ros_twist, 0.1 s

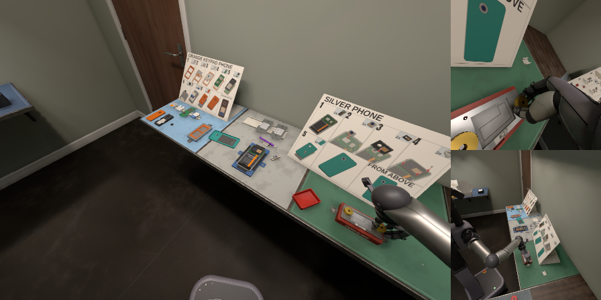R 370 -452 42, 1 1 -100, -12 -99 -2, 17, tips 12 25 104, 18 55 105, 3 54 105, -11 49 102. Base. Camera 128 10 588, 67 11 -73, 15 -99 0

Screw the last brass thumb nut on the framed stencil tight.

twist: {linear: {x: 0.000, y: 0.000, z: 0.000}, angular: {x: -0.02, y: 0.01, z: -0.19}}
gripper: {position: 0.003}
thumb: {thumb_x: 0.000, thumb_y: 0.000, thumb_z: 0.000}
index: {index_x: 0.000, index_y: 0.000, index_z: 0.000}
middle: {middle_x: 0.000, middle_y: 0.000, middle_z: 0.000}
ring: {ring_x: 0.000, ring_y: 0.000, ring_z: 0.000}
cmd_vel: {linear: {x: 0.000, y: 0.000}, angular: {z: 0.00}}
